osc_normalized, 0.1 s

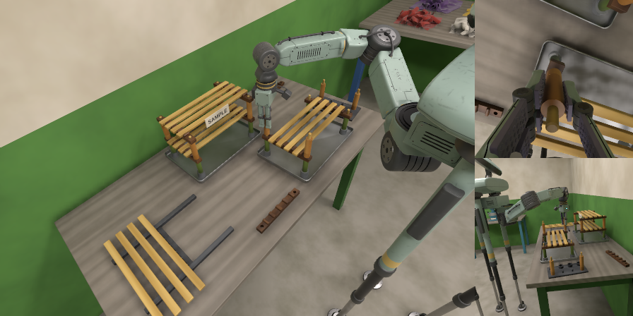R 664 105 941, 0 1 -100, 49 -87 -1, 20. Base. Camera 99 607 1552, 58 -36 -73, -61 -78 -10

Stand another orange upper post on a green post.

[0.001, 0.000, -0.021, 0.000, 0.000, 0.000, 1.00, 0.000, 0.000, 0.000]
